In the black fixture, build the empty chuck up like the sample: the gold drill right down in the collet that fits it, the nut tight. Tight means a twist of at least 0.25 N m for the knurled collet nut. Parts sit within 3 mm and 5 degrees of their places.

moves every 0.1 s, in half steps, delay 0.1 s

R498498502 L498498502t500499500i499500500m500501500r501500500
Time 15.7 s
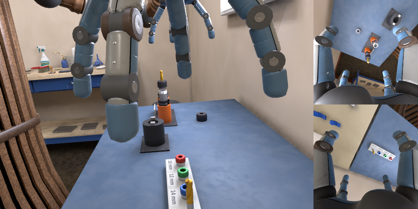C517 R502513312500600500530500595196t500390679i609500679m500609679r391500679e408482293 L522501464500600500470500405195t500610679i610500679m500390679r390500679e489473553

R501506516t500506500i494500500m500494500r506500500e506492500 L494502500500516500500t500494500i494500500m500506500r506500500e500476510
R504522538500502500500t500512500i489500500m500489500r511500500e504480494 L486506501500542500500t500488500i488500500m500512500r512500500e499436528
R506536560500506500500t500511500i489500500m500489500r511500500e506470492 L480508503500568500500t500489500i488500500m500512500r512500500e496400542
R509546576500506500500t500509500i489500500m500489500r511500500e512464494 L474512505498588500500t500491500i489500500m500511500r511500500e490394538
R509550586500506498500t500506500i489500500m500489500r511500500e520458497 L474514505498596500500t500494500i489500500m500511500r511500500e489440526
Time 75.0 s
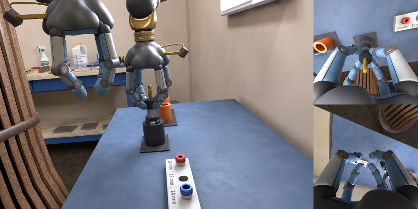C517 R464522366500600500542500591032t500474679i526500679m500526679r474500678e400465285 L492548419500600500541500409035t500527678i528500678m500473678r473500678e505444517

L498498504500542500500
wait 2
Lt500482491i477502488m502525486r524499487
Lt500492496i489501495m501512494r511500494
Lt500501500i500500501m500500501r500500501
L498498504500496500500i501500500m500499500r499500500
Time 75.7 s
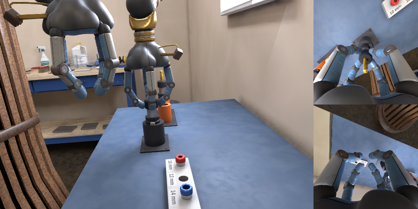C517 R464522366500600500542500591032t500474679i526500679m500526679r474500678e400465285 L492548419500600500515500401036t500528679i529501678m500473679r473501678e504444517

Lt500501500i501500500m500498500r499500500
L498500502500490500500t500501499i502499499m500498499r498500499
L498500502500462500500t500503499i503499499m500496499r497499499e502504498
L498500502500430500500t500505500i506499500m500494500r494499500
L500498502500412500500t500505500
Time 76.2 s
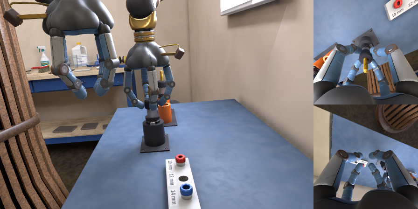C517 R464522366500600500542500591032t500474679i526500679m500526679r474500678e400465285 L492548419500600500535500406043t500532678i532500678m500469678r470500678e504445518

L500498502500408500500t500502501i502500501e500514500
L498498502500406498500
L498498502500406498500t500499500
L498498502500408500500e498522506
L498500502500408500500
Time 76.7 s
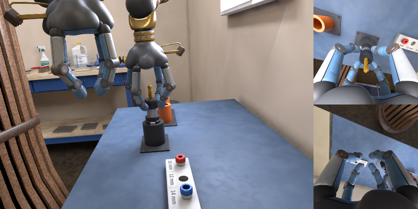C517 R464522366500600500542500591032t500474679i526500679m500526679r474500678e400465285 L492547419500600500595500468050t500535679i535500679m500465679r465500679e504450519

L498500502500406500500e498520504
L498502502500406500500
L500498502500408500500e498520504
L498498502500408500500
L498498502500408500500e498520500
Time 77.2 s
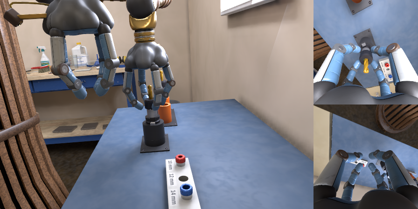C517 R464522366500600500542500591032t500474679i526500679m500526679r474500678e400465285 L492548420500600500585500553050t500535679i535500679m500465679r465500679e503455521

L498500500500406500500
L498500500500404500500e498522498
L498498502500404500500
L498498502500404500500
L498500502500404500500e494530504
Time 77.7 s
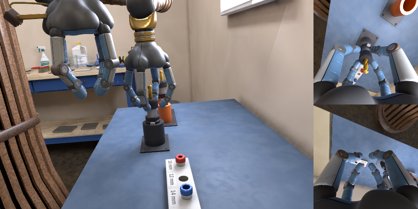C517 R464522366500600500542500591032t500474679i526500679m500526679r474500678e400465285 L492548419500600500510500599050t500535679i535500679m500465679r465500679e502462522

L498500502500404500500
L498498502500402498500e494530502
L498500502500402498500e494530500
L498498502500404500500
L498498502500404500500e494528500
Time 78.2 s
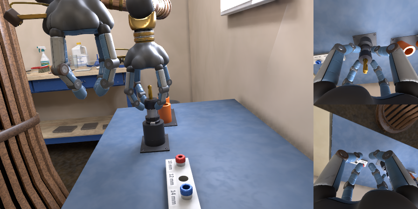C517 R464522366500600500542500591032t500474679i526500679m500526679r474500678e400465285 L492548419500600500426500568050t500535679i535500679m500465679r465500679e501470523

L498500502500402500500
L498498500500402500500
L498500502500404500500e490534500
L498500502500404498500
L498498502500404498500e488536498
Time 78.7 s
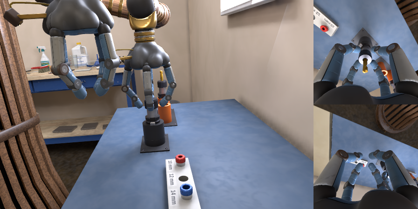C517 R464522366500600500542500591032t500474679i526500679m500526679r474500678e400465285 L492548419500600500402500482050t500535679i535500679m500465679r465500679e498479523

L498498502500410500500
L500500502500426500500e490528498
L498500502500460500500
L498498502500488498500
hold
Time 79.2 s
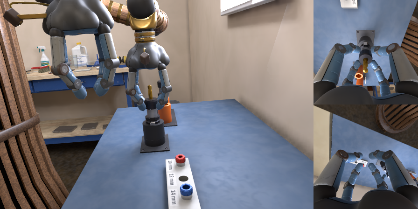C517 R464522366500600500542500591032t500474679i526500679m500526679r474500678e400465285 L492548419500600500431500428050t500535679i535500679m500465679r465500679e496485523

hold
Lt500496500i496500500m500504500r503500500
Lt500495500i495500500m500505500r504500500
Lt500495500i495500500r504500500
Lt500495500i495500500m500505500r504500500
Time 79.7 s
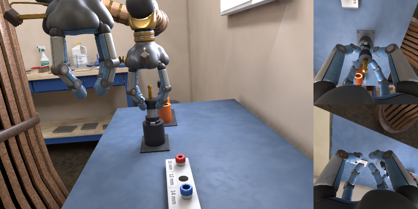C517 R464522366500600500542500591032t500474679i526500679m500526679r474500678e400465285 L492548419500600500431500428042t500530679i531500679m500469679r468500679e496485523

Lt500495500i498500500m500505500r504500500
Lt500500499i500500499m500505500r504500500
Lt500501499i500500499m500500499r505500500
Lm500500499r505500500
Lt500497499i497500499m500504498r502500499
Lt500490496i486500494m500515494r511500494
Lt500484493i478500489m500523489r520500489
Lt500486493
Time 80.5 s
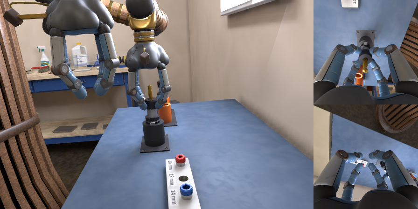C517 R464522366500600500542500591032t500474679i526500679m500526679r474500678e400465285 L492548419500600500431500428036t500528678i529500678m500473678r474500678e496485523

L498498502500512500500i480500490
L498498502500546500500
L498498502500578500500e512468500
L498498502500592500500t500485493i478500489m500523488r521500489
L498498502500596500500t500483491i475500487m500526486r524500486e514460499
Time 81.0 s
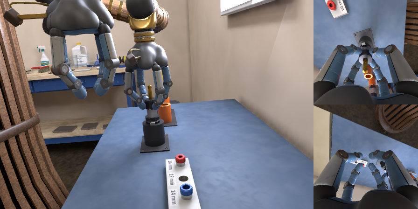C517 R464522366500600500542500591032t500474679i526500679m500526679r474500678e400465285 L492548420500600500405501470035t500528678i529500678m500473678r474500678e498480523

L498498502500596500500t500481490i472500485m500529484r526500485
L498498502500596502500i473501485e510466498
L496498502500598502500
L496498502500598500500e510466496
L496496502500596500500
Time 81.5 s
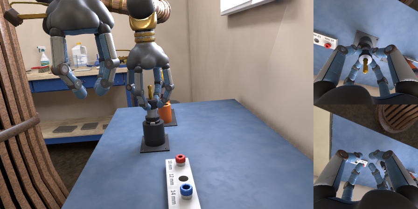C517 R464522366500600500542500591032t500474679i526500679m500526679r474500678e400465285 L492548419501600500419500558035t500527678i529499678m499473678r474500678e501470523

L496498502500596502500e508470496
L496498502500596502500
L496498502500596500500e506472494
L496498502500598500500m502530483r526499484
L496498504500598500500
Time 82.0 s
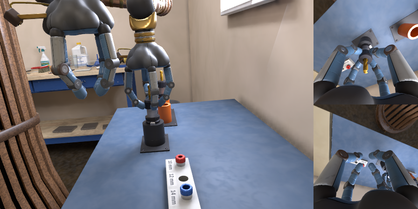C517 R464522366500600500542500591032t500474679i526500679m500526679r474500678e400465285 L492548419501600500497500600035t500527678i528499678m499473678r474500678e502462522

L496498504500596500500e504476494
L496498504502596500500
L496498504502596500500e506472488
L496498504500596500500
L496498504500598500500
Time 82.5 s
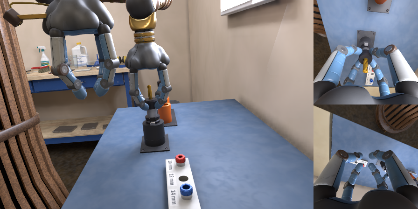C517 R464522366500600500542500591032t500474679i526500679m500526679r474500678e400465285 L492548419501600499577500563034t500527678i528500678m499473678r474500678e504455521

L498498504502598500500i474502485r526498485e504478492
L498498504502596500500
L498498504502594500500e502482494
L498498506500592500500
L498498504500580500500
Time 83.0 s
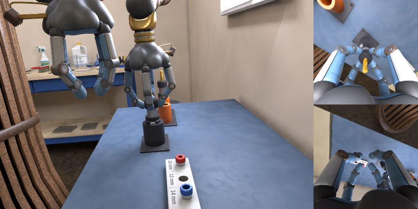C517 R464522366500600500542500591032t500474679i526500679m500526679r474500678e400464285 L492548419500600500598500478034t500528678i528500678m499473678r474500678e504450519

L498498504500564500500e504486494
L498498504500556500500
L498496504500556500500t499481490i474503486m504529483r525496486
L498498504500558500500
L498498504500558500500t499481490i475506487m507529483r526493486e502486490
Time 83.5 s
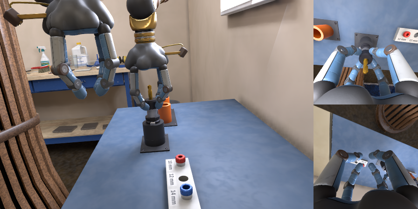C517 R464522366500600500542500591032t500474679i526500679m500526679r474500678e400465285 L492548419500600499571500429034t500528678i527496677m494474678r473504678e504447519

L498498504502556498500t499481489i475509486m510529483r526491485
L498498504502552498500t499481489i475513486m513528483r526487485
L498498504500534500500
Lt499481490i475516486m515528484r525484486
Lt499481490i475518486m516528484r525483486
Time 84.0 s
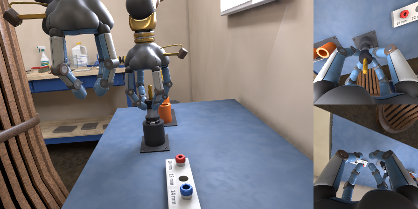C517 R464522366500600500542500591032t500474679i526500679m500526679r474500678e400465285 L492548419500600500543500410033t500528678i527493677m492475677r474507677e504445518

Lt499480490i475519486m517527484r525482486
Lt499484492i478514488m512524487r522487488
L498496502500506500500t500494497i492504496m504509496r508496496
Lt500500499i500499500m500499500r500501500
Lt500501500i501500500m500499500r499500500
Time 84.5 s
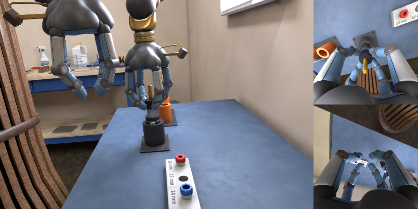C517 R464522366500600500542500591032t500474679i526500679m500526679r474500678e400465285 L492548419500600500543500410035t500529678i528493678m491474678r473508678e504445518

L498494502500502500500t500501500i502501500m501498500r498499500
L498474502t500502500i502502500m501498500r498498500
L498450504t500504500i505502500m502494500r494498500
L498428504t500507499i508504500m505491500r492496500e498460508
L498416504500498500500t500505500i506505501m506492501r493495501e496452506
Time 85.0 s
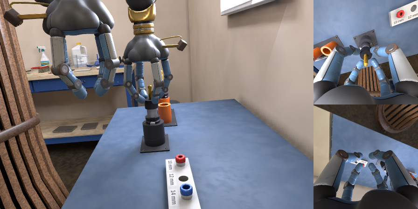C517 R464522366500600500542500591032t500474679i526500679m500526679r474500678e400465285 L492538420500600500542500409046t500534678i533495678m493468678r467505678e504439519

L499430516500488500500t500503500i504504501m505494501r495495501e493456518
L497456536502476500500i502503501m504497501
L498468548500468500500
L498476554500462502500
L498480556500460502500
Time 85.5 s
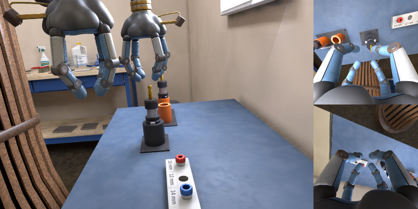C517 R464522366500600500542500591032t500474679i526500679m500526679r474500678e400465285 L492526429501600500562499421055t500537678i538500679m500463679r463501679e501430530

L496482558500460500500e482482555
L497480568500452500500e476478561
L495478578502444502500e471478571
L495478580500444502500e465482571
L497480572500448500500e465482567
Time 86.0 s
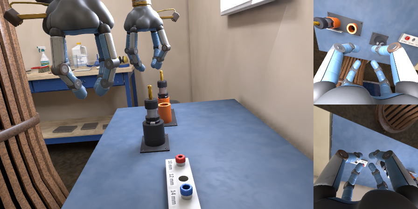C517 R464522366500600500542500591032t500474679i526500679m500526679r474500678e400465285 L491520447500600499591499458055t500537678i538500679m500463679r463501679e493424549

L498486548502466500500
L499494520502486502500
hold
hold
hold
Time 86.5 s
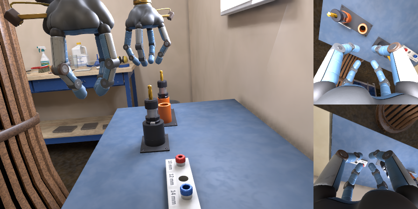C517 R464522366500600500542500591032t500474679i526500679m500526679r474500678e400465285 L491519454500600500596500473055t500537678i538500679m500463679r463501679e490423555

L496498502
hold
hold
hold
hold
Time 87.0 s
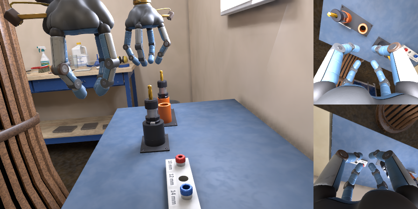C517 R464522366500600500542500591032t500474679i526500679m500526679r474500678e400465285 L491518454500600500596500473055t500537678i538500679m500463679r463501679e490423555

hold
hold
hold
hold
hold
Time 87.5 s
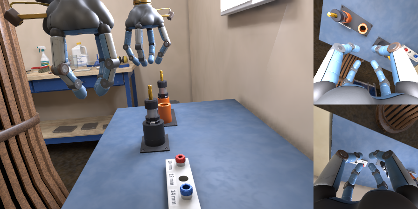C517 R464522366500600500542500591032t500474679i526500679m500526679r474500678e400465285 L491519454500600500596500473055t500537678i538500679m500463679r463501679e490423555

done
